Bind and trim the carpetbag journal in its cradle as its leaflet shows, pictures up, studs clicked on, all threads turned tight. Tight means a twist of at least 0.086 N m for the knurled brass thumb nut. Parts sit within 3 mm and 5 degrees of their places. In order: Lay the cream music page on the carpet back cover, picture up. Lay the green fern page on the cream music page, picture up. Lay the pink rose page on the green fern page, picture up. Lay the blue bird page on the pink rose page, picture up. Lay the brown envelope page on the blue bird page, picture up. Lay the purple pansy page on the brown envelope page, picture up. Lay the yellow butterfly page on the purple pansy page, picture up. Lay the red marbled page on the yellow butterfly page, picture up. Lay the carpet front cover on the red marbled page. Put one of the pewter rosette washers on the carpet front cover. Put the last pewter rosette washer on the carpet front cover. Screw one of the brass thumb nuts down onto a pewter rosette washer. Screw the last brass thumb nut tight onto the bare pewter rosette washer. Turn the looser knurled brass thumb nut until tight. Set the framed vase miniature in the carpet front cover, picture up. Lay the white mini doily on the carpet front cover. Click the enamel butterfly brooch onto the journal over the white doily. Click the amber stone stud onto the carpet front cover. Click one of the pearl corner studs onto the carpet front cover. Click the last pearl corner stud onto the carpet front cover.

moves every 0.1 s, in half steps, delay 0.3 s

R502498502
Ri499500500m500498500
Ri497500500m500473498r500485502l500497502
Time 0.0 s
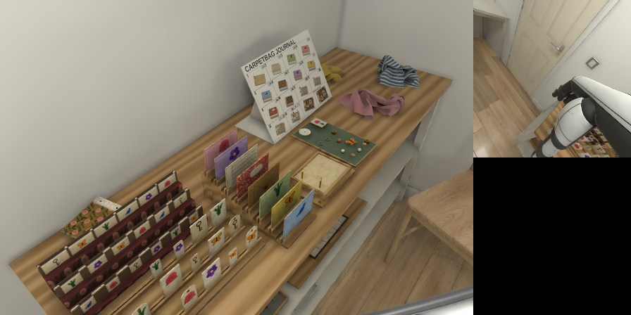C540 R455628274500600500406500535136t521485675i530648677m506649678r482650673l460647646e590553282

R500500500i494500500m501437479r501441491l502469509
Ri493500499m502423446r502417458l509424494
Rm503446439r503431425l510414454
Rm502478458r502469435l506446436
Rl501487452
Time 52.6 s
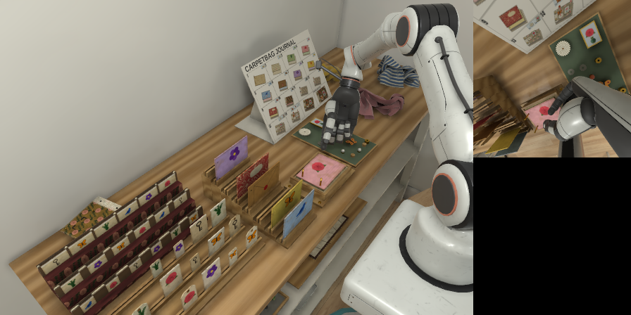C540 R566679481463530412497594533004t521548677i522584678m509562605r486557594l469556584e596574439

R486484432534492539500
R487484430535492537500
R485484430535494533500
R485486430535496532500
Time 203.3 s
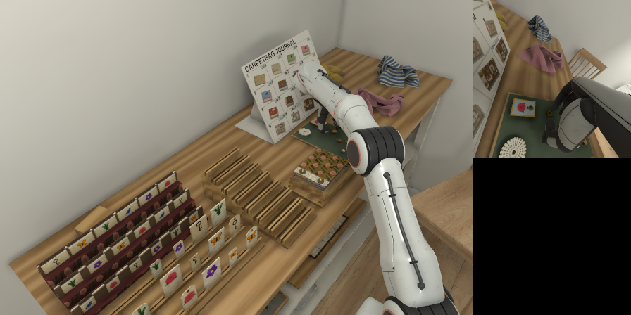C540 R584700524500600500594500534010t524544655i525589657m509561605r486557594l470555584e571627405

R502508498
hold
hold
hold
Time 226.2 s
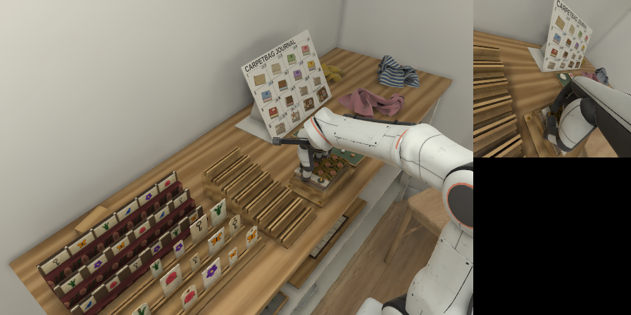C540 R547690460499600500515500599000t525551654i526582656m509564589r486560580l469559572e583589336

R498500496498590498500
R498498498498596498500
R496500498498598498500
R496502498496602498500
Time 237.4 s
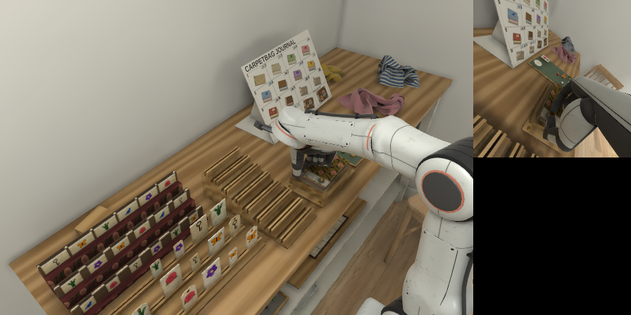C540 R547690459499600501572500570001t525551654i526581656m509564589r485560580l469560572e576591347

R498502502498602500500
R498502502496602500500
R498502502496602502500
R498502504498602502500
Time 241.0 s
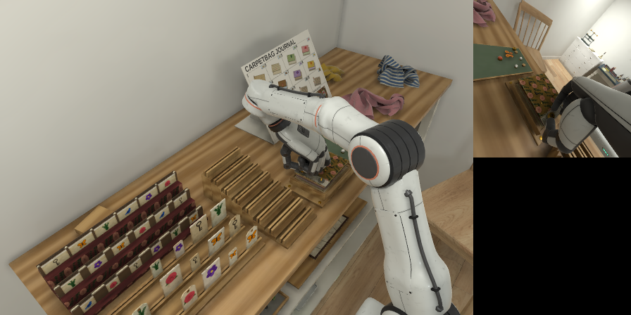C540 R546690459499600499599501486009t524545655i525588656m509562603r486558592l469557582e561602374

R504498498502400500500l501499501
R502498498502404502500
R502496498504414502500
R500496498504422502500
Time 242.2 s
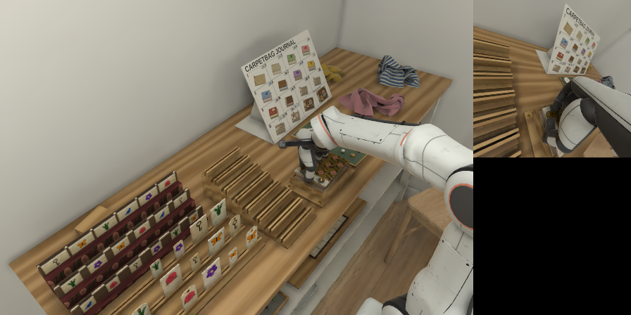C540 R547690459501600500495500600008t524545655i525588656m509561606r486557594l470555584e583589335

R500498500502464504500
R500498500500464502500
R500498502500462502500
R500500502500458502500
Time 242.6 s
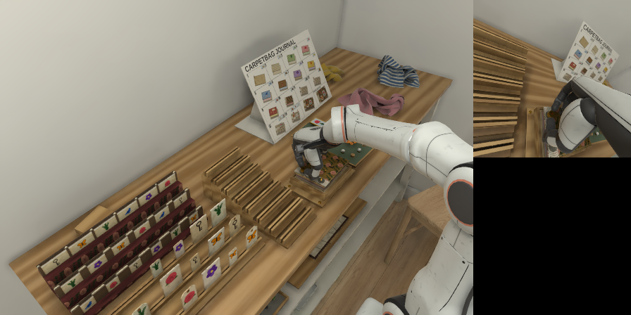C540 R547689460501600500467500594008t524545655i525588656m509561606r486557594l470555584e583589335

R500500502500454502500
R498498502500450502500
R498498502500448502500
R498500502498440502500
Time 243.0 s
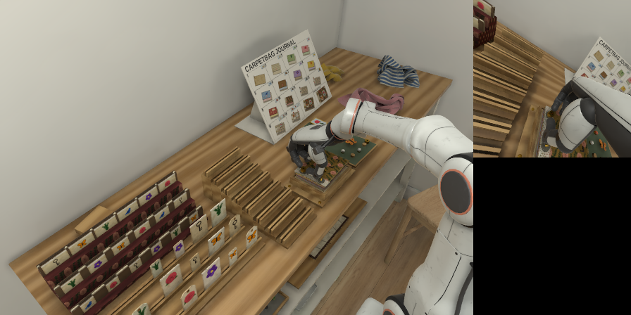C540 R547689460501600500440501580008t524545655i525588656m509561606r486557594l470555584e583589339

R500502502498430502500
R500502502498422502500
R496502502498410502500
R496502502496410502500
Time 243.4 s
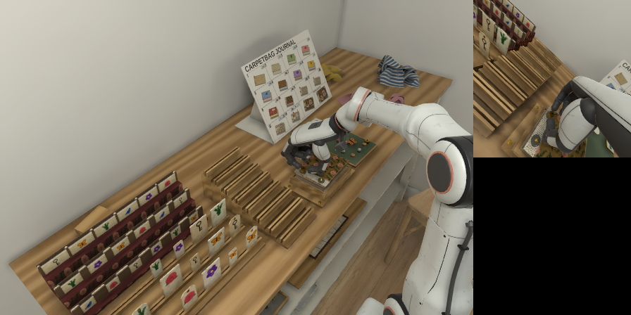C540 R547689461501600501412501547008t524545655i525588656m509561606r486557594l470555584e582591350

R498502502496426502500
R498502500496446502500
R498500498496470500500
R498500500
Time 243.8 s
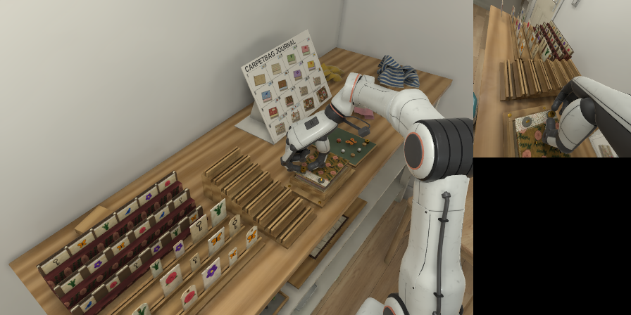C540 R546690461500600502401501484008t524545655i525588656m509561606r486557594l470555584e582596369

hold
hold
Rt500503500i500497501
R498498498t500505500i500496501
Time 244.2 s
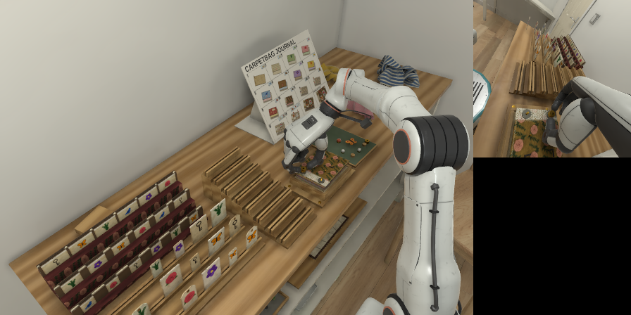C540 R546690461500600501406500466008t524545655i525588656m509561606r486557594l470555584e581600377

R498498498500502502500i501495500
Rt500503500i501494500
R500498498500502500500t500503500i501494500
Rt500498499i500499499
R502500498500504500500t501502498i501496497m500501498r500501499l501500499
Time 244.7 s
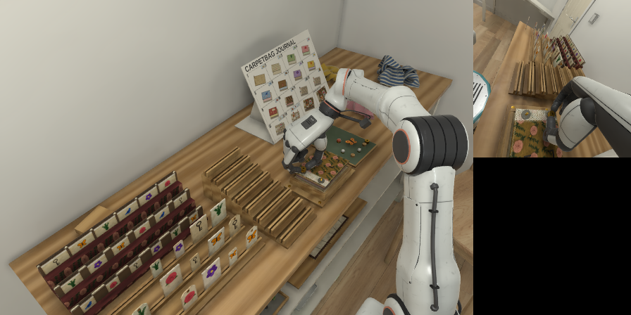C540 R546690461500600500406500467002t524550655i525585657m509561606r486557594l470555584e581601377

R502500498500508500500t501507496i501493495m500500495r500500496l501501496
R502498498500524500500t501510496i502490495
R502498498502544500500m500500495r500500496l501501496
R504496496502570500500i502490496m500500495r500500496l501501497
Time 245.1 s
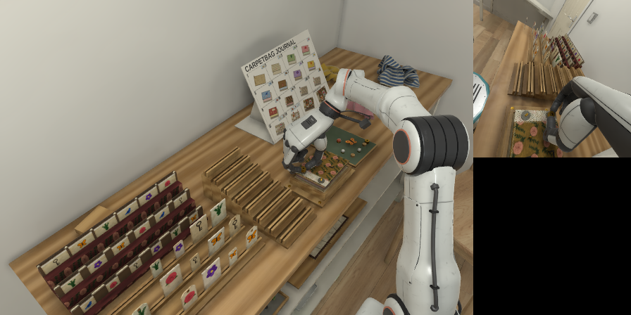C540 R545690461500600500405500468002t524549654i526583657m509562605r486557594l470555584e581600377

R504496496502588500500r500500496l501501497
R504498496502588500500i501490495m500500496r500501496l500501497
R505498494504580500500m500500496r500501496l500501497
R503498494504574500500
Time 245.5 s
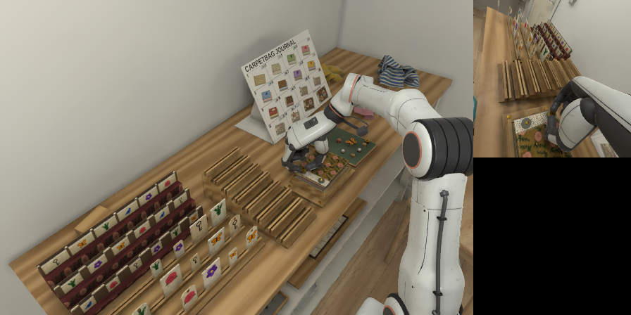C540 R546690461500600499400500501000t524551654i526582656m509562598r486557588l470557579e582596368

R503498494504562498500m500500496r500501496l500501497
R502498496504552498500
R503498494502548498500m500501497r499501497l500501498
R503498494502546498500
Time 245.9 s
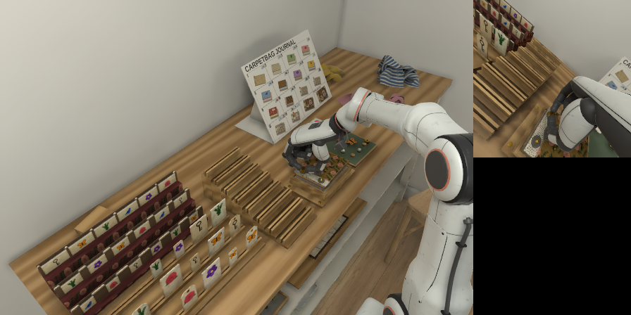C540 R546690461499600498419501559000t524551654i526582656m509562593r486558584l470558575e582591349

R500500496502542498500m500502498r499502499
R500498496502540498500
R501498494502538498500
R501498494502536498500r500502499
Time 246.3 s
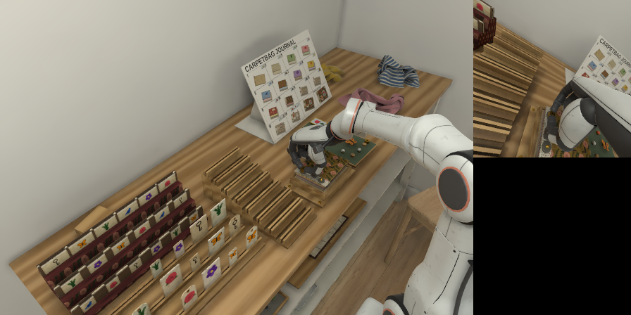C540 R547690460500600499447501585000t524552654i526582656m509563590r486558580l469559573e583590340

R500500496500536498500
R500500496500538498500
R500500496502540498500
R500498496502540498500
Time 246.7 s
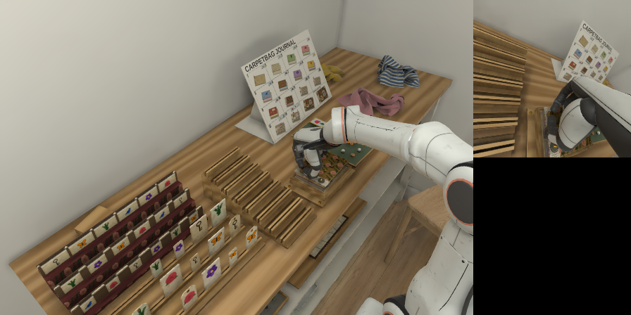C540 R547690460500600499474500597000t524552654i526582656m509564589r486560580l469559573e583589335

R500498496500540498500
R500498496500542500500
R498500496500552498500
R498500496498568498500
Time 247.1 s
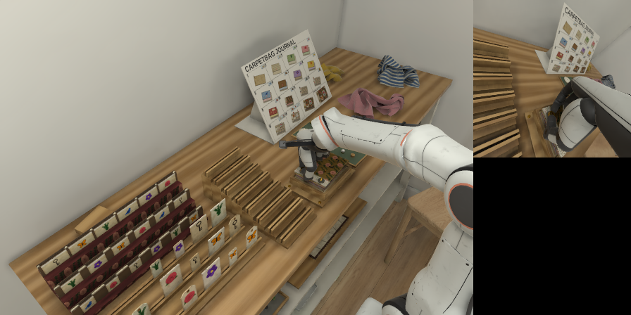C540 R547690460499600500504500600000t524552654i526582656m509564589r486561579l469559572e583589335

R498500498498582498500
R498500498500592498500
R496500498498596498500
R496500498498598498500
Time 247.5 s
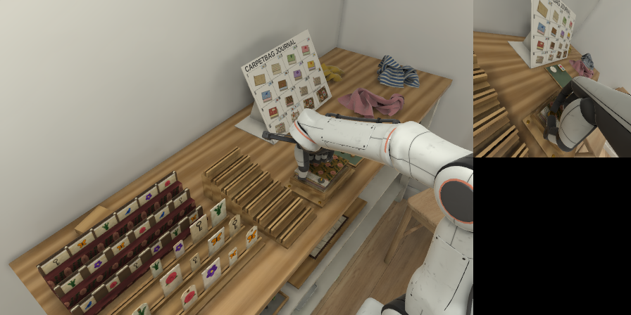C540 R547690459499600500543501590000t525551654i526582656m509564589r486561579l469559572e580590340

R496500500496600498500
R494500499496604498500
R494500501496604500500
R496500502496600500500
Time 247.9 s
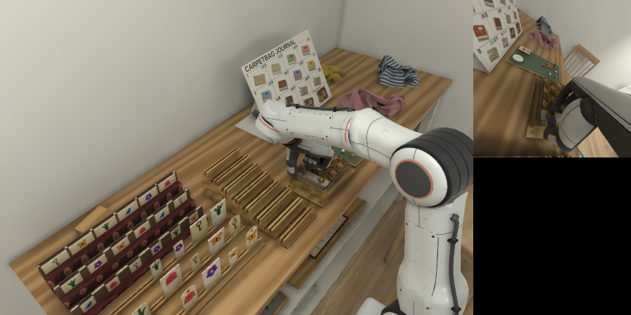C540 R546690459499600501592501539000t524551654i526581656m509564589r486561579l469559572e570593356

R498502502496600500500
R498502502498602502500
R500500502498602502500
R500500502498602502500
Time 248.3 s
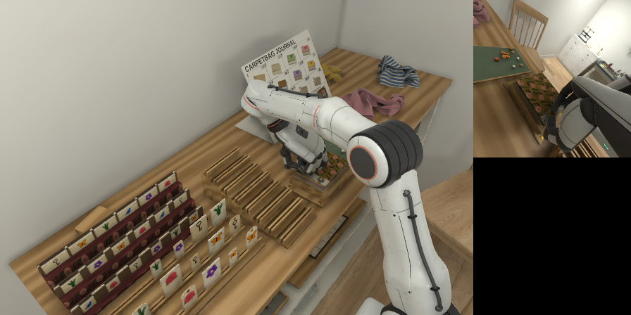C540 R545690459500600501593500462000t524551654i526582656m509564589r486561579l469559572e560604377

R500500504500600502500
R502498502500592502500
R504496502500584504500
R502498502500574504500
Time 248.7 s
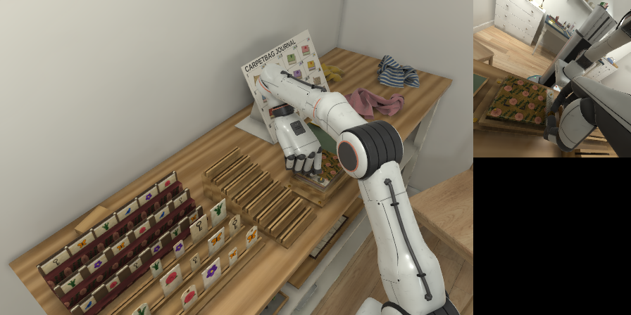C540 R545690459501600500540500408000t524551654i526582656m509564589r486561579l469559572e561614391

R502496502502562504500
R502496500502546504500
R502496500502522504500
hold
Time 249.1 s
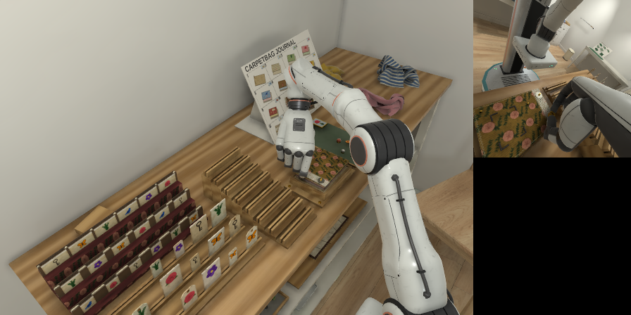C540 R545691460502600499477499403000t524551654i526582656m509564589r486561579l469559572e569614394

hold
Rt501507497i501492496
R502498498502498500500t501503499i501497499
R502496498502496500500t500499500i500501500
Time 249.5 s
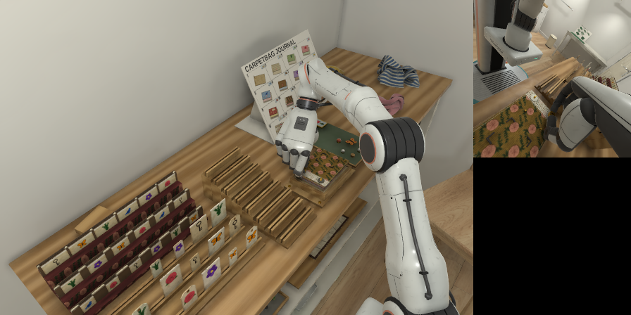C540 R545690460501600499457499410000t524551654i526582656m509564589r486561579l469559572e572612393

R502494498500492500500
R500494498500476500500t500498500i500501500
R500496498500456500500t500497500i500501499
R498498496500440500500t500496500i500503499
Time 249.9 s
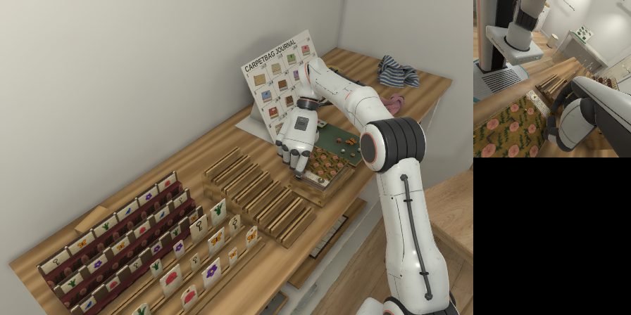C540 R545690460500600500459500409002t524551654i526583657m509564589r486561579l469559572e572612392

R498500496498428500500
R499500494498420498500i499502500
R499500494500410498500m500498507r500499502l500500503
R499500492500400496500m500499508r500497509l500499505
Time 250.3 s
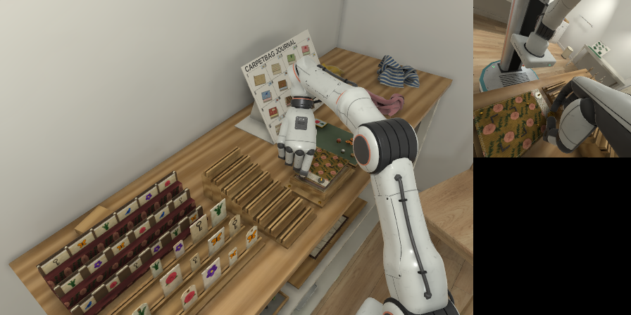C540 R545689460499600501487501401006t524548654i525585656m509564589r486561579l469559572e568614393

R501498492500398496500t500499501m500501510r500498506l502495506
R503498494500398496500m500500509r500496506l501497507
R503498494500398498500m500500503r500497505l500500504
R503498494500398498500m499500503l500501504
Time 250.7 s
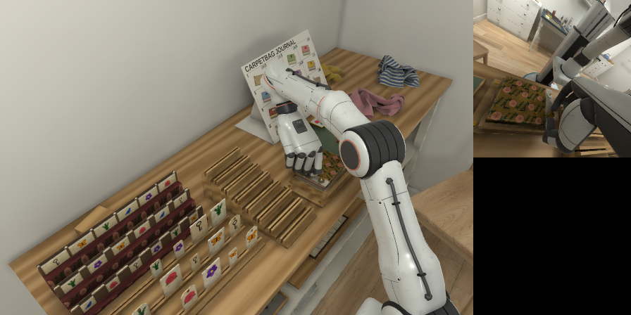C540 R545689460498600500553501415008t524546654i525587656m509562594r486559583l469559575e561612389

R502498496502398498500m499500503r500500503
R502496496502396498500m500500503r500501502
R502496496502396500500m500500502r500501502l501499501
R504498496502398500500m500499502r500501502l501499501
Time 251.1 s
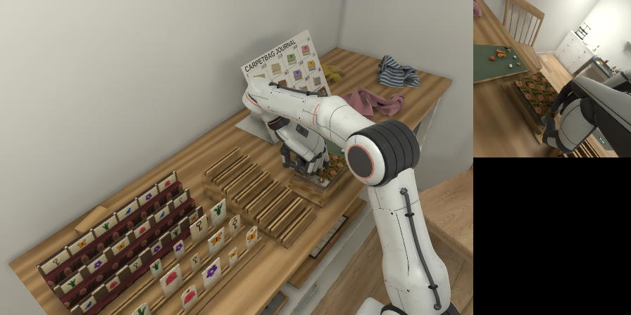C540 R546690459499600499597501476009t524545655i525588657m509563601r486555591l469557582e561602374

R502498498504400500500
R502498498504404502500m500500501l500500501
R502498498502412502500
R502500498502418502500
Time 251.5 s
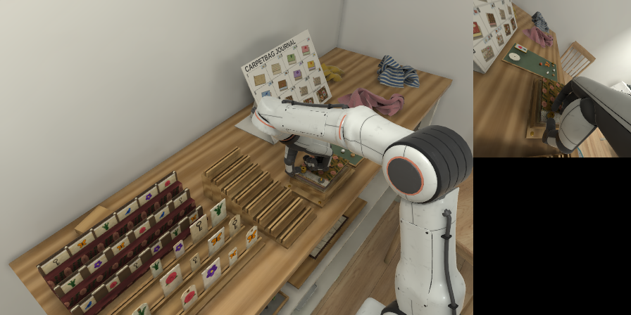C540 R546690459500600498586501551009t524545655i525588657m509562604r486556593l470556584e571593355

R502498500504432502500
R502498500504448504500
R502498500502456504500
R502498500502460502500
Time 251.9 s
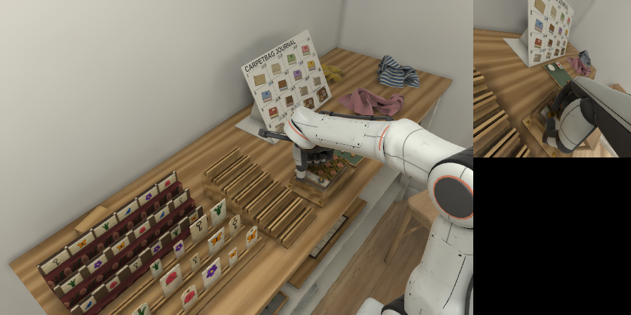C540 R547690459501600498534501594009t524545655i525588657m509562605r486557594l470556585e581590340

R500500500502460502500
R500500500502460502500
R502500502502462502500
R502498502500466502500
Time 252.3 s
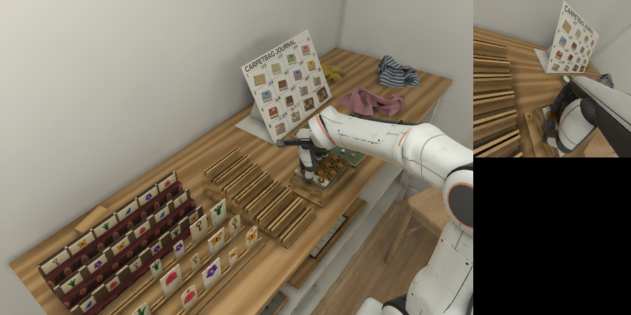C540 R547690459501600499498501600009t524545655i525588657m509562605r486557594l470556585e583589335

R500498500500478504500
hold
hold
R500500500500500500500
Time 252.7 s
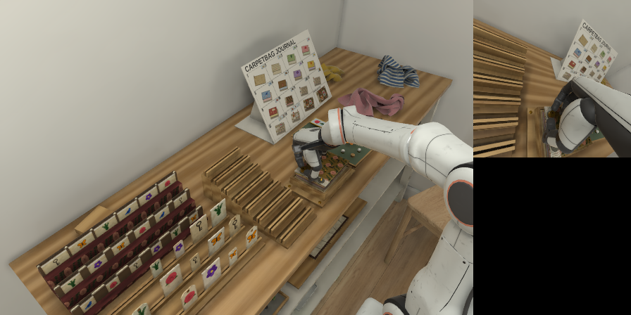C540 R547690460501600500470501595009t524545655i525588657m509562605r486557594l470556585e583589336

hold
hold
Rt500502500i500498500
Rt501505500i501495500
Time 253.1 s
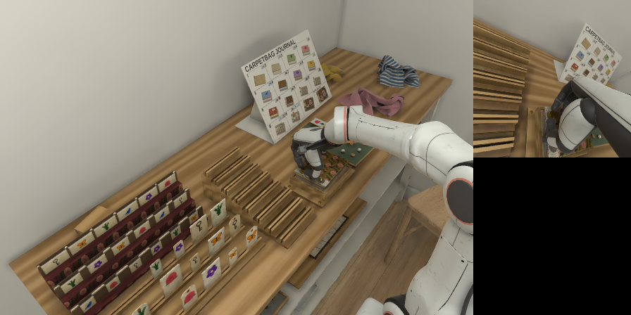C540 R547690460500600500466500594009t524545655i525588657m509562605r486557594l470556585e583589336

R500498500500502500500
Rt500504500i500495500
Rt500503500i500500499
R500500498500502500500t500498499i500499499
R502500498502504500500t501501498i501495498m500500499r500501498l501500498
